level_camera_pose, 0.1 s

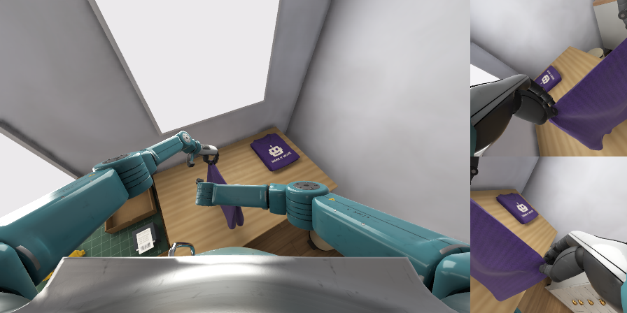R -3 649 272, 0 100 0, 86 0 50, 2, tips 17 40 123, 21 57 125, 5 57 125. L -118 649 468, 0 100 0, -86 0 -50, 0, tips 17 -41 123, 21 -57 125, 4 -56 125. Base. Head 0 52. Camera 1038, 0 79 62, 100 0 0
R499662318500600500586500550002t500500500i500500500m500500500 L470662367500600500414500450000t500500500i500500500m500500500 B500500500 E500500

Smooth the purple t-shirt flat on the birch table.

R500662318500600501586500552000t503534481i499474487m500487494 L471662367500600500414500449000t504465480i498526487m501514493
